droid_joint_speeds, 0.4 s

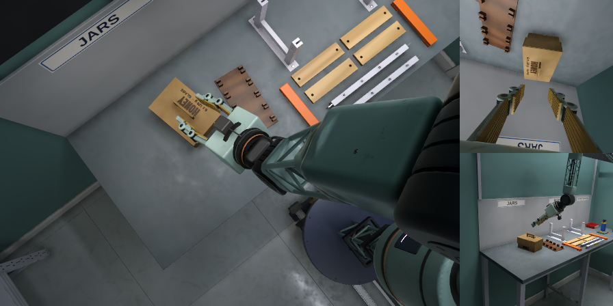R joints -25 45 131 13 -45 -1, 794 303 237, 73 17 -66, -22 97 1, 68. Torso joints 323. Camera 577 350 1104, 8 -6 -99, -61 -80 0

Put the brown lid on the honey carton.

[-0.03, -0.07, 0.21, 0.00, -0.13, 0.03, 0.60, 0.000]
